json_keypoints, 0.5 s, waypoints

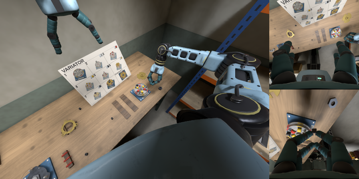R 409 -329 118, -21 30 -93, -82 -58 0, 7, tips 18 -11 131, 19 12 131, -19 6 130, -19 -5 130. L 472 -4 454, 0 0 -100, 0 -100 0, 112, tips 19 66 131, 19 -66 131, -19 -66 131, -19 66 131. Base. Camera 117 -35 619, 49 -25 -83, -45 -89 0
{"right": {"points": [434.3, -364.8, 229.1, 419.8, -320.8, 117.5, 397.7, -336.4, 117.5], "thumb": [18.4, -10.9, 130.8], "index": [18.6, 12.3, 131.0], "middle": [-18.6, 6.0, 130.3], "ring": [-18.6, -5.4, 130.2]}, "left": {"points": [472.6, -4.0, 574.1, 472.5, -69.6, 453.9, 472.5, 62.1, 454.2], "thumb": [18.6, 66.1, 131.0], "index": [18.6, -66.1, 131.0], "middle": [-18.6, -66.1, 131.0], "ring": [-18.6, 66.1, 131.0]}, "base": [0.0, 0.0, 0.000]}

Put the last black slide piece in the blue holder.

{"right": {"points": [460.1, -313.2, 232.5, 414.4, -307.4, 121.3, 416.4, -327.3, 121.2], "thumb": [18.4, -3.1, 127.8], "index": [18.6, -0.5, 125.9], "middle": [-18.6, -4.7, 125.2], "ring": [-18.6, 4.9, 124.8]}, "left": {"points": [472.6, -4.1, 574.1, 472.3, -69.8, 454.0, 472.4, 61.9, 454.2]}, "base": [-0.1, -0.1, 0.000]}
